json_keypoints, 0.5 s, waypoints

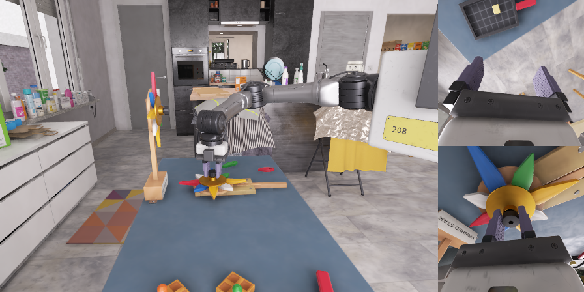R 472 -430 823, -1 0 -100, -71 70 1, 28. L 487 235 1048, 10 -30 -95, -93 -37 2, 94. Base. Camera 857 248 1159, -49 -82 -30, -85 52 -1
{"right": {"points": [472.6, -430.2, 943.1, 489.2, -447.0, 822.9, 454.7, -412.9, 823.2]}, "left": {"points": [475.0, 271.0, 1162.0, 434.2, 214.2, 1049.1, 540.2, 256.1, 1047.3]}, "base": [0.0, 0.0, 0.000]}

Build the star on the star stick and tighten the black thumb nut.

{"right": {"points": [472.9, -430.0, 943.2, 498.5, -447.6, 823.0, 445.9, -412.1, 823.4]}, "left": {"points": [475.3, 271.0, 1162.2, 434.6, 214.3, 1049.2, 540.6, 256.1, 1047.5]}, "base": [-0.1, 0.1, 0.000]}
